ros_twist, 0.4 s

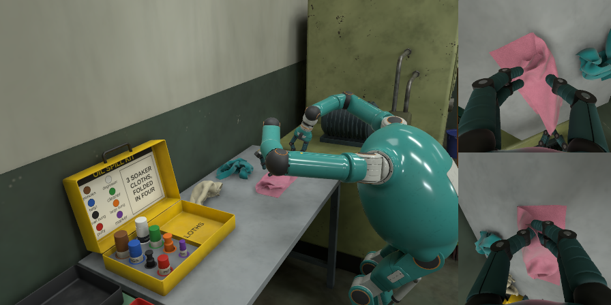R 512 -107 949, 37 0 -93, -93 0 -37, 0, tips 0 -4 146, 12 3 147, -12 4 146. L 529 154 957, 19 -17 -97, 90 -36 24, 35, tips 0 27 145, 12 -26 147, -12 -25 146. Base. Camera -196 1475 1643, 54 -76 -37, -83 -56 -6

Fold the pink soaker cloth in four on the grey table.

right_twist: {linear: {x: 0.014, y: -0.017, z: 0.096}, angular: {x: -0.05, y: -0.21, z: 0.04}}
right_gripper: {position: 0.000}
right_thumb: {thumb_x: 0.000, thumb_y: 0.000, thumb_z: 0.000}
right_index: {index_x: 0.000, index_y: 0.000, index_z: 0.000}
right_middle: {middle_x: 0.000, middle_y: 0.000, middle_z: 0.000}
left_twist: {linear: {x: -0.025, y: -0.007, z: 0.036}, angular: {x: -0.32, y: -0.05, z: 0.35}}
left_gripper: {position: 0.035}
left_thumb: {thumb_x: 0.000, thumb_y: 0.000, thumb_z: 0.000}
left_index: {index_x: 0.000, index_y: 0.000, index_z: 0.000}
left_middle: {middle_x: 0.000, middle_y: 0.000, middle_z: 0.000}
cmd_vel: {linear: {x: 0.000, y: 0.000}, angular: {z: 0.000}}
